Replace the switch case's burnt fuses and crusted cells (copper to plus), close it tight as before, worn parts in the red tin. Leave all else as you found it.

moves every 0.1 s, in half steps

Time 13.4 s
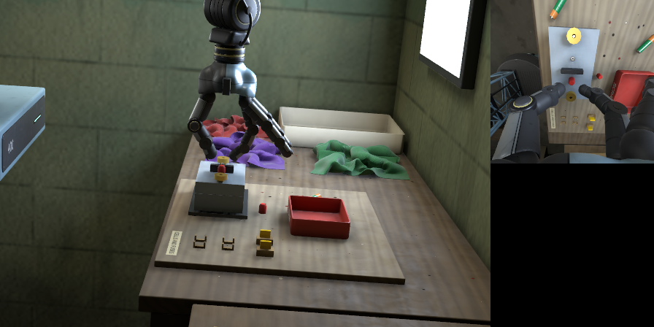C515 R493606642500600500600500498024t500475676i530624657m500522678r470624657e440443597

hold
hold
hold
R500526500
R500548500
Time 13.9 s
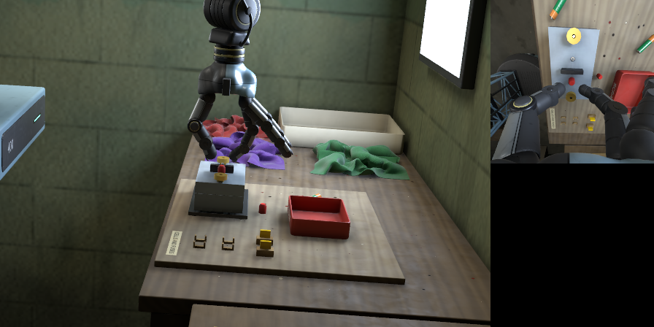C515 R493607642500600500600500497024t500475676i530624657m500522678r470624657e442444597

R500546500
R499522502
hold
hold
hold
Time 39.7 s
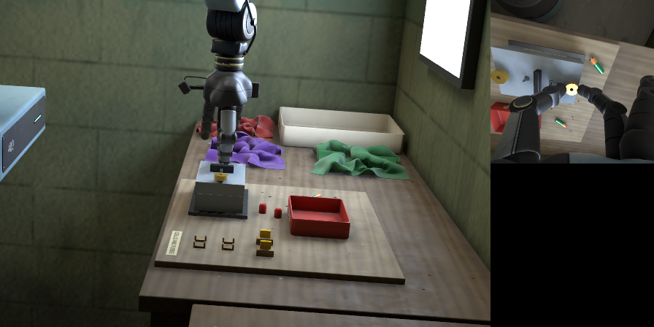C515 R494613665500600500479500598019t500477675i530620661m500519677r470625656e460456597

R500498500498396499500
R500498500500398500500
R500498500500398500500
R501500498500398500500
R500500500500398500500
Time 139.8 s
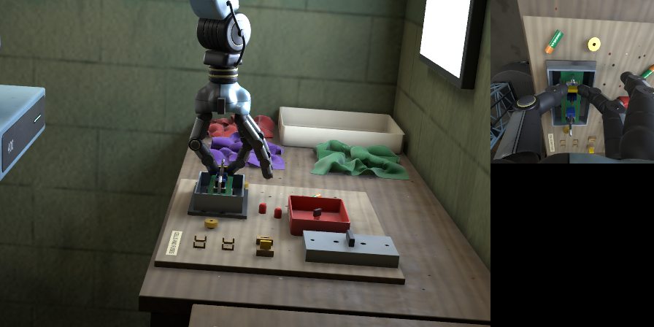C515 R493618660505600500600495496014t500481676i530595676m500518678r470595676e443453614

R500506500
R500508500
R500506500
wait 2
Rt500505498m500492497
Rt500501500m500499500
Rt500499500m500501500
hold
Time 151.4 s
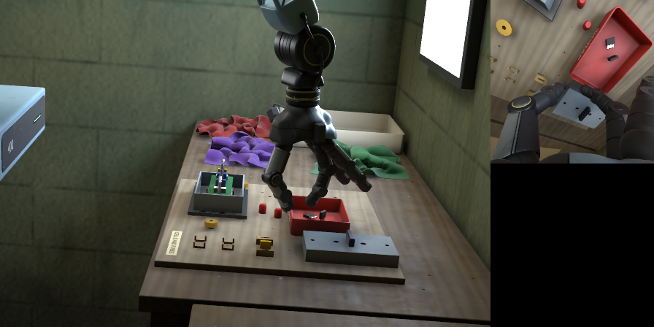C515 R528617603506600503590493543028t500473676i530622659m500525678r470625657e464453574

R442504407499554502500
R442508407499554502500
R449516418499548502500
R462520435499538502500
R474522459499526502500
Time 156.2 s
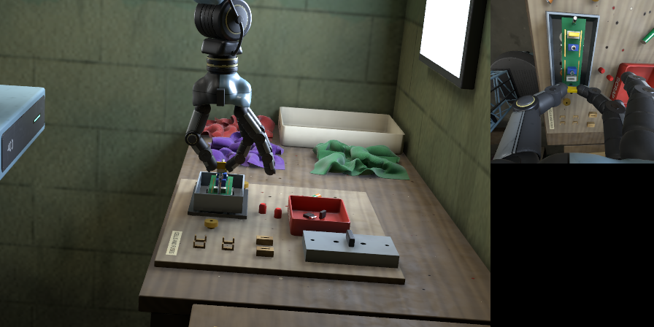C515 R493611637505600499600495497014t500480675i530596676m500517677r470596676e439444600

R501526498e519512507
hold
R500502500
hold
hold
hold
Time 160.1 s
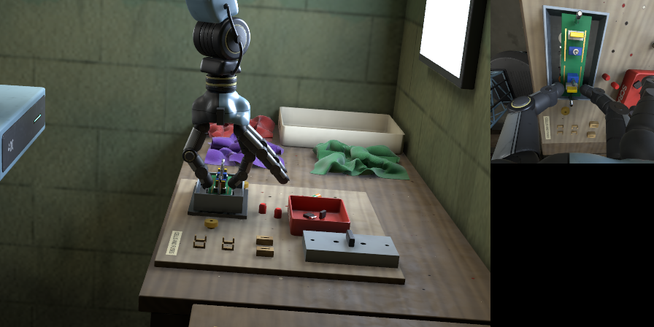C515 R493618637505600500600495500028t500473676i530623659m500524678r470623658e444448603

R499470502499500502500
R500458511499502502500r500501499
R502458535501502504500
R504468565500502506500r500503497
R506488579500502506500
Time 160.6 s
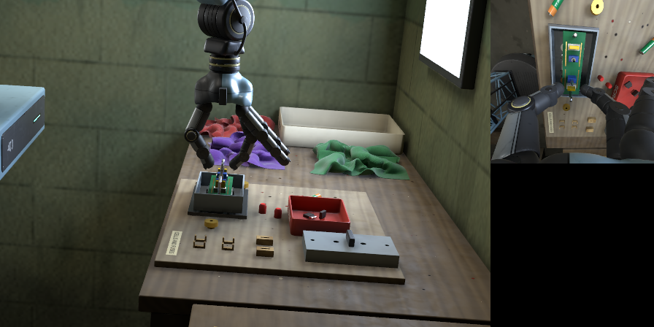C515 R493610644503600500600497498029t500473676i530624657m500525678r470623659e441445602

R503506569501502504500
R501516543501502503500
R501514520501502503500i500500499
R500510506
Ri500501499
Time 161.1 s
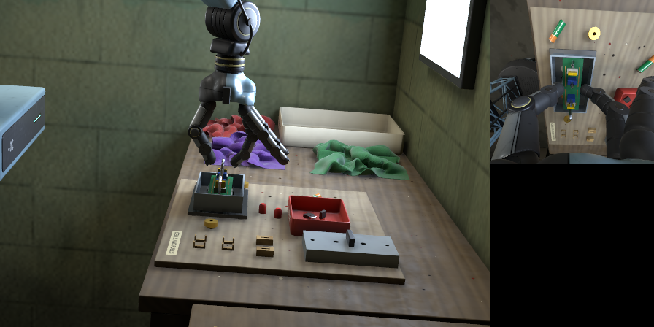C515 R494612655500600500600500497029t500473676i530622660m500525678r470622659e443449607

Ri500503497
Ri500503497
Ri500505496
Ri500503497
hold
Ri500504496
Ri500503497
R501516498t500498500m500501500
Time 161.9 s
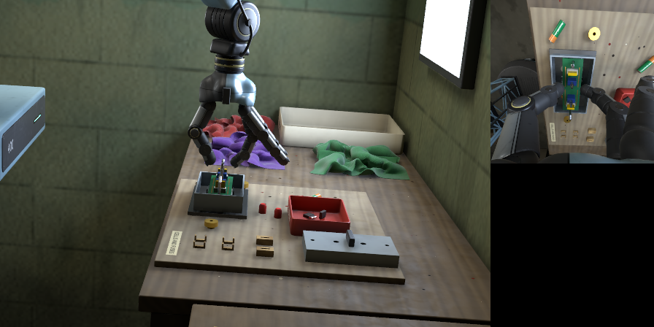C515 R494612655500600500600500497029t500473676i530620661m500525678r470622659e444449607

R501542498
R500550500i500503497m500501500
R500532500
R498510499i500503497
R499502497i500503497
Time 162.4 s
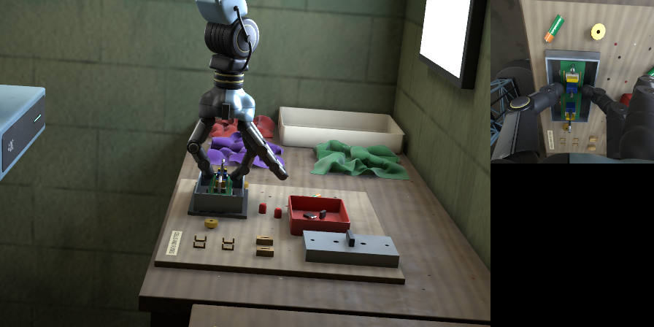C515 R494620654500600500600500497032t500471676i530618663m500526678r470622659e448454611

R500502500i500503497
hold
Ri500505496
Rt500503500i500509492m500497500r500502498
Rt500507500m500493500
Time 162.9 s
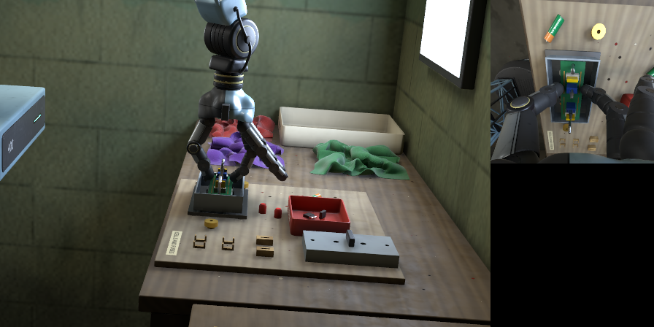C515 R494620654500600500600500497030t500472676i530620661m500525678r470622660e448454611

Rt500510500m500490500
Rm500494500r500503497
Rt500506498i500503497m500491497r500502498
Rt500513495i500500499m500479491r500499501
Rt500521490i500497503m500468483r500496503
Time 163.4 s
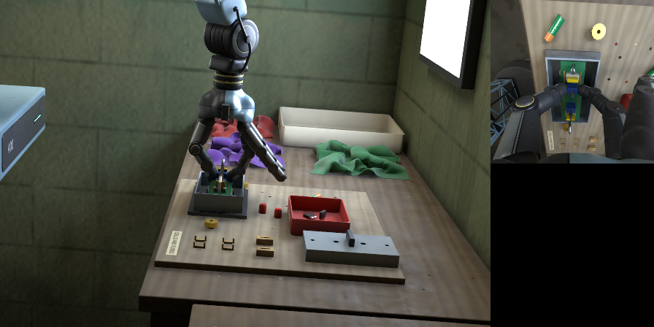C515 R494620654500600500600500497015t500479675i530617663m500517677r470620662e448454611

Rt500521490i500495504m500467483r500493505
R500498500t500522490i500494504m500467483r500492506
R500494500i500494504r500492506
R500488500i500494504r500492505
R500482500i500493505r500493504
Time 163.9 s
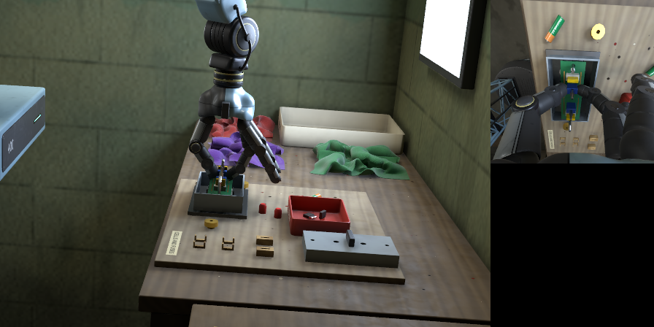C515 R494619654500600500600500497014t500480675i530609669m500517677r470607670e447453610

R500478500i500493504r500495503
R500474500i500497502r500493504
R500470500
R500466500i500499501
R500466500i500499500r500497501
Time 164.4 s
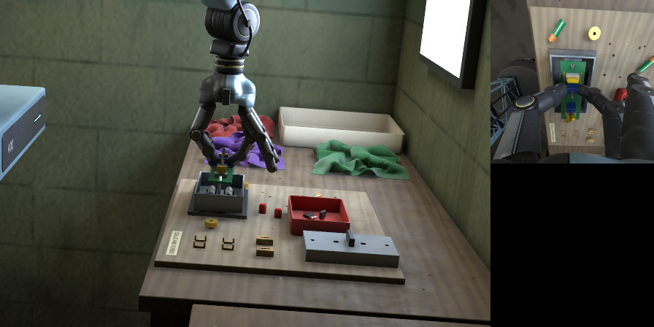C515 R494612654500600500600500497014t500480675i530605672m500517677r470600674e444449607

R500466500i500501499
R500474500r500498501
R500486500i500498501r500497501
hold
hold
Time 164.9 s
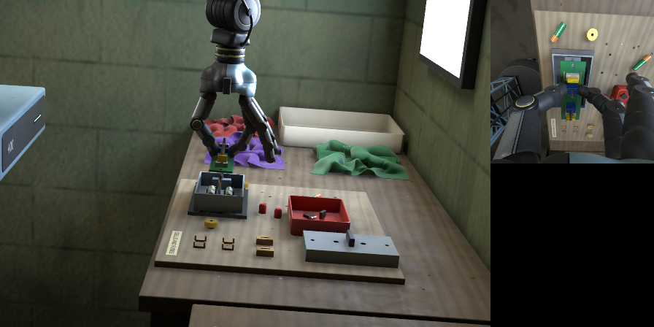C515 R494607654500600500600500497014t500480675i530603673m500517677r470595676e441447605

R513494505500504500500i500497501r500499500
R529490513500508500500
R551490525500514500500i500497501
R567496533500518500500i500496502
R581500540500520500500
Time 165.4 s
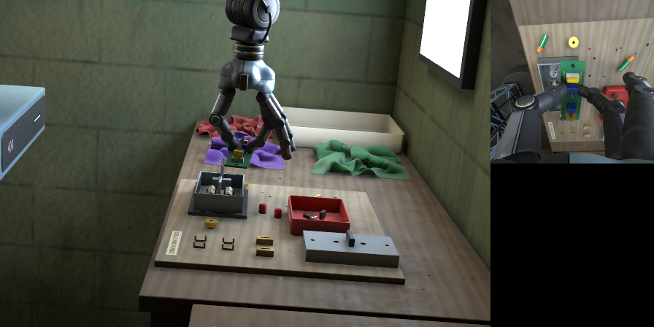C515 R505606660500600500599500486014t500480675i530598675m500517677r470594676e444450608

R587502542500522500500i500496502
R589510543500524500500
R585524541501524498500
R572548535501524498500
R558566527501524498500
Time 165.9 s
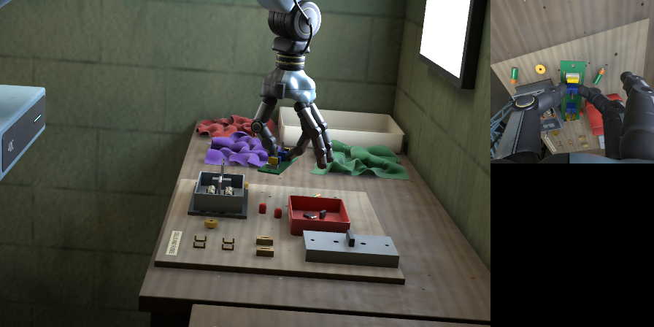C515 R526613670499600499594501465014t500480675i530595677m500517677r470594676e456464618

R536574517501522498500
R518572509501518498500
R504556501
R500540500
R498524499
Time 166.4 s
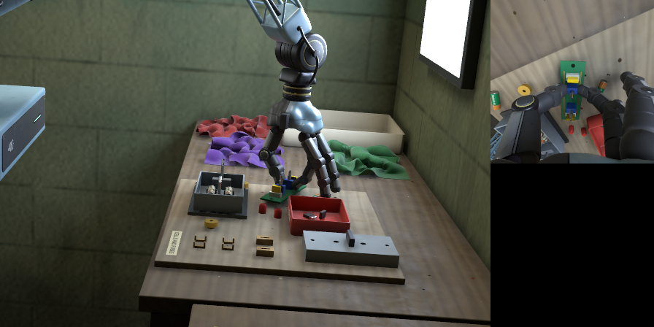C515 R530628672500600500590500456014t500480675i530595677m500517677r470594676e463476624

R498516499
R498510499
R500508500
R500504500
hold
hold
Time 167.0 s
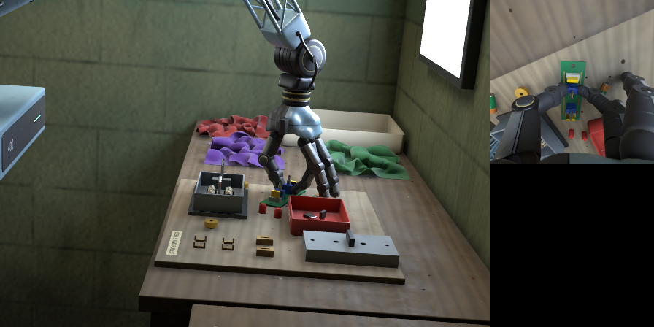C515 R530630672500600500590500456013t500480675i530595677m500517677r470594676e464477625

R500504500
hold
R500506500
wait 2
Rt500511496m500482493
Rt500499500m500499500
Rm500501500
hold
Rt500499500
Rt500499500m500501500
Rt500495500i500502499m500505501r500502499
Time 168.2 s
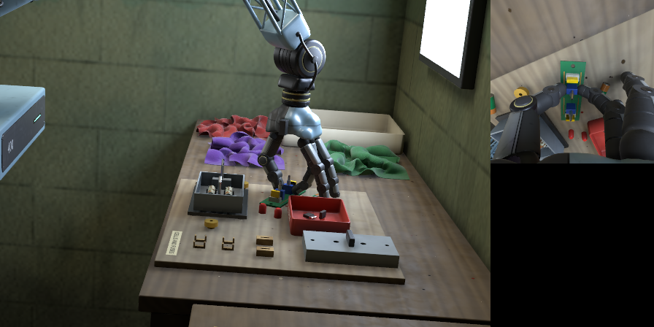C515 R530630672500600500590500456018t500477675i530595677m500519676r470594676e464477625

Rt500493500i500515491m500509501r500514493
Ri500517491m500511502r500520489
Ri500516490m500511502r500517490
R500500500t500499501i500515489m500510503r500515489
R500498500i500512490m500509503r500512491
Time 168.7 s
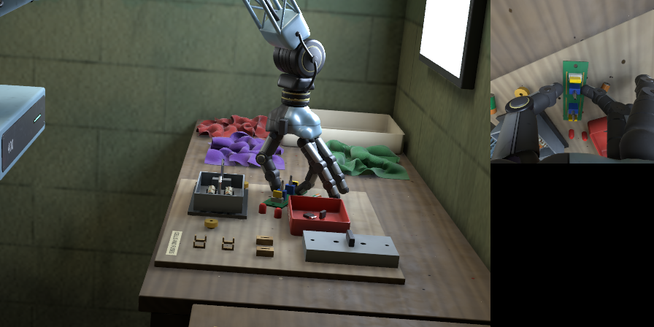C515 R530630672500600500590500456033t500471676i530617663m500527677r470617663e464477625

R501492498i500510492r500509493
R501484498
R501470498m500499500r500501499
R498454499m500495499r500502498
R500456500m500494499
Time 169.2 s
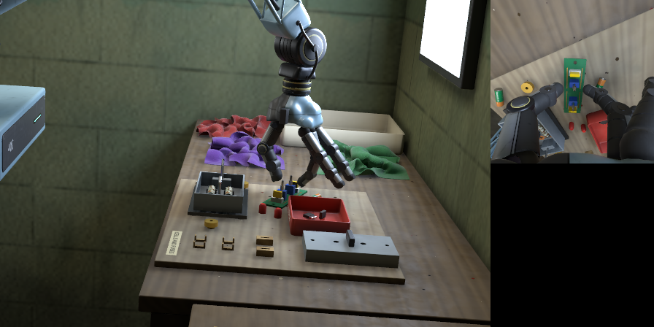C515 R530624672500600500590500456036t500471676i530624657m500531679r470622659e462474624

R500474500
Rr500503497
hold
hold
Rt500474500i500502498m500516501r500495504
Rt500465501m500523503r500486511
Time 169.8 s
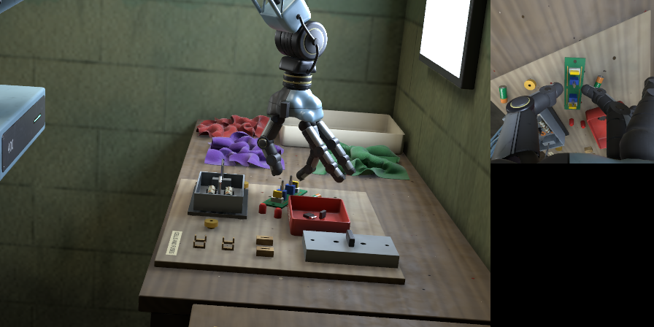C515 R530621672500600500590500456039t500467676i530625657m500530679r470621661e461472623

R500500500t500475502m500523502r500491507
Rt500478500m500523500r500496503
Rt500476497m500523498r500499500
Rt500477497m500522498
Rt500481497m500515498r500502499
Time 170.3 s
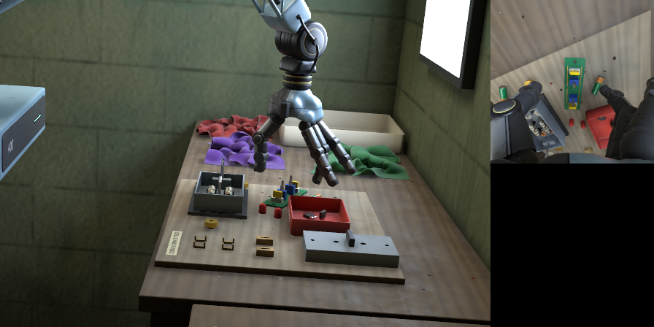C515 R530621672500600500590500456118t500427676i530626655m500567680r470606671e461472623

Rt500486497r500505496
Rt500488498r500506496
Rt500489498
Rt500491498
Rt500490497r500502498
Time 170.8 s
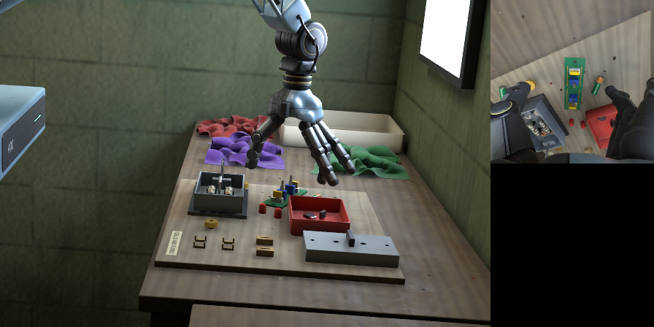C515 R530621672500600500590500456142t500410673i530626655m500574679r470609670e461472623

R500496500500504500500t500490496r500501499
R496482499502518501500t500490496r500502499
R488464498501536503500t500490495r500505497
R465452491503560503500t500491495r500504497
R439452486505582504500t500491495r500499500
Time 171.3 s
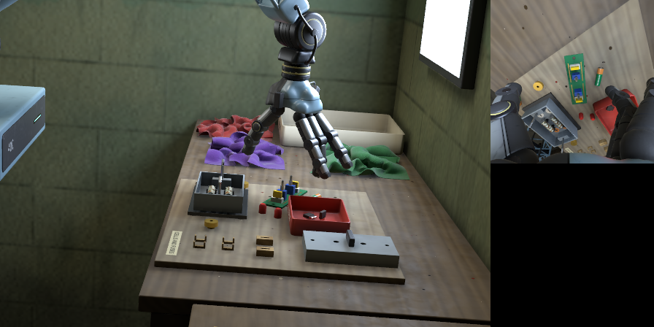C515 R527615672499600501576502435152t500395668i530626655m500575679r470610669e456468623

R411466481505596504500t500492496r500501499
R399484478505600504500t500495497r500504497
R409500480505588504500
R431504484503568503500r500506496
R459506489501542503500
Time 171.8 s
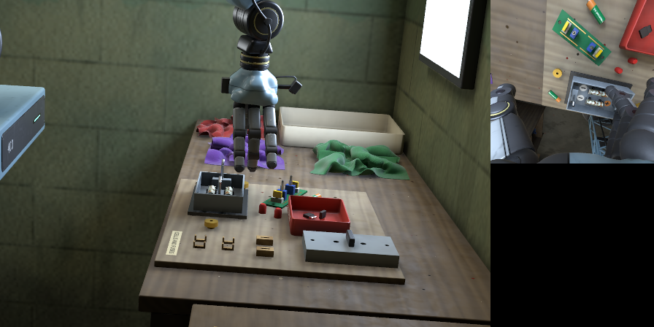C515 R505611667500600507507507400152t500388663i530626655m500575679r470607671e438455624

R478508496500522500500
R492506499r500502498
hold
Rr500502498
Rr500506496
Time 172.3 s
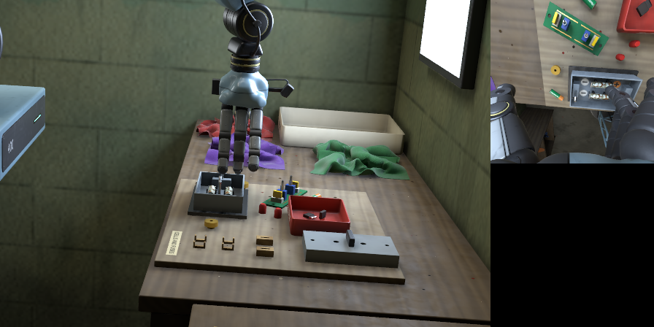C515 R502612666501600507497507400152t500388663i530626655m500575679r470605672e435455625

hold
Rr500505496
Rr500501499
hold
Rt500512509r500507495
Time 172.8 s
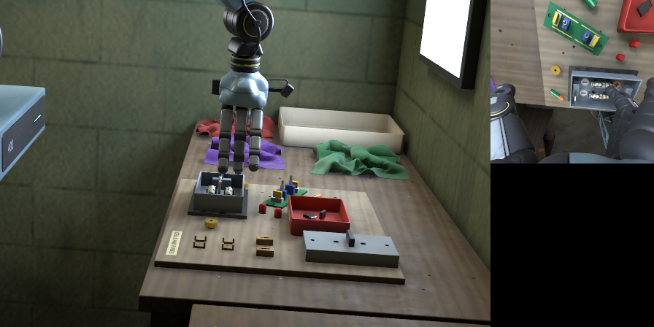C515 R502612666501600507497507400152t500388663i530626655m500575679r470606671e435455625

Rt500505504r500501499
Rt500498499r500505497
hold
Rt500495496
Rr500503498
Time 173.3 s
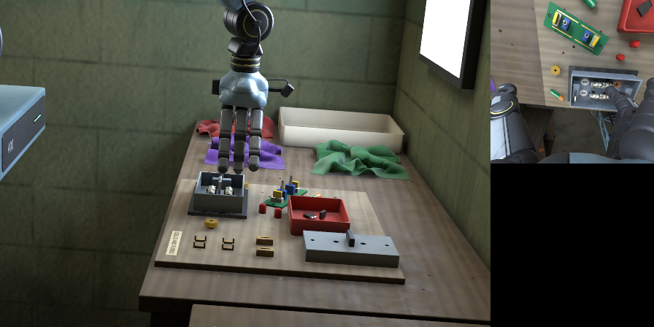C515 R502612666501600507497507400152t500388664i530626655m500575679r470609670e435455625

hold
Rr500501499
Rr500499500
Rr500500499
Rr500504497
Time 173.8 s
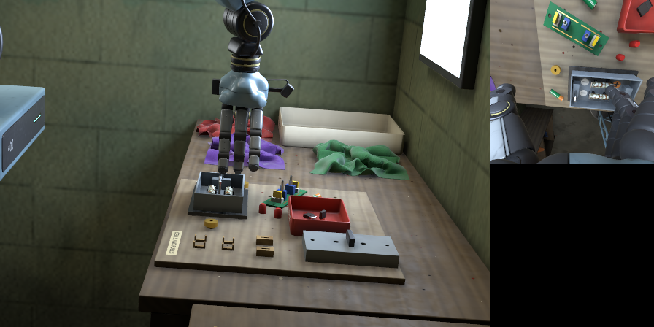C515 R502612666501600507497507400152t500388663i530626655m500575679r470606672e435455625

Rr500507495
hold
Rt500510507
Rt500504503r500505497
Rt500499499r500506496
Rt500495496r500504497
Rr500501499
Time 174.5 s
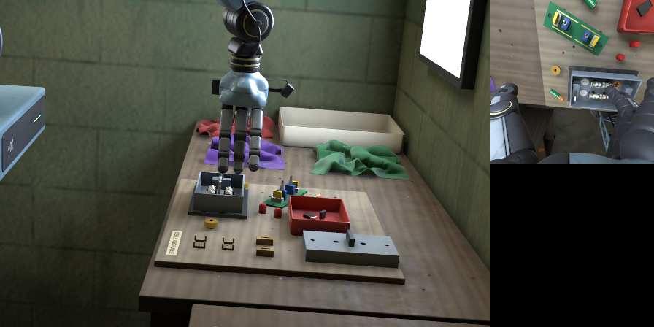C515 R502612666501600507497507400152t500391666i530626655m500575679r470610669e435455625

Rr500501499
hold
Rr500505496
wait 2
Rt500508506r500503498
Rt500503502r500507496
Rt500499499
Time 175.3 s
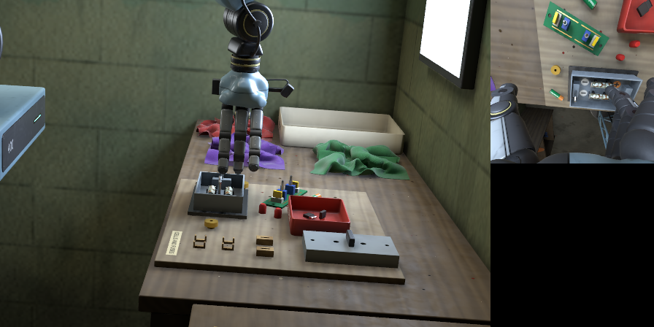C515 R502612666501600507497507400152t500391666i530626655m500575679r470607671e435455625

Rr500503498
Rr500495503
hold
Rr500496502
Rr500496501
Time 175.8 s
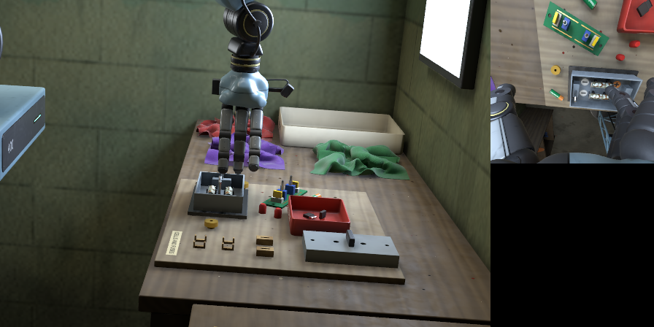C515 R502612666501600507497507400152t500388663i530626655m500575679r470605672e435455625

Rr500496502
Rr500493503
Rr500492503
Rr500494502
Rt500512509r500494503
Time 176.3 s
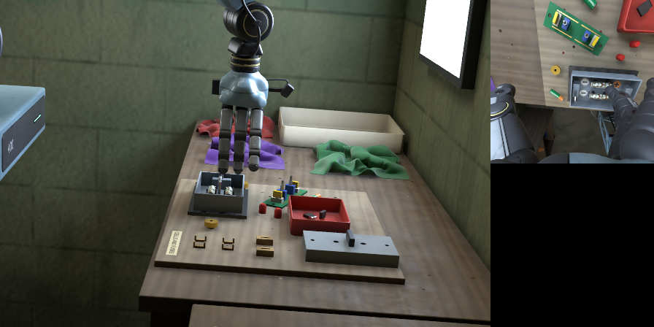C515 R502612666501600507497507400152t500388663i530626655m500575679r470595676e435455625

Rt500505504r500493502
Rt500498499r500494501
hold
Rt500495496r500495500
Rr500493501
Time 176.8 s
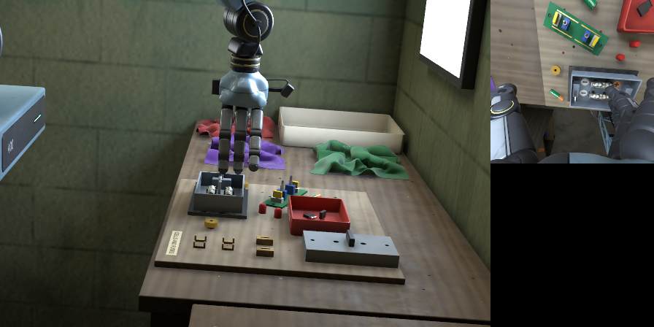C515 R502612666501600507497507400152t500389664i530626655m500575679r470587677e435455625

Rr500493501
Rr500493500
Rr500493500
Rr500495500
hold
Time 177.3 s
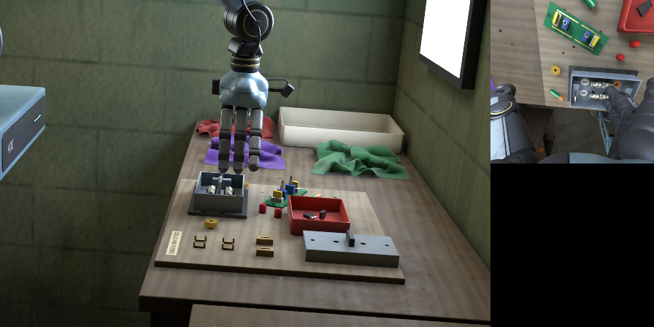C515 R502612666501600507497507400152t500388664i530626655m500575679r470576678e435455625

hold
R498518499500502500500r500499500
R498538499
R500550500
R500548500
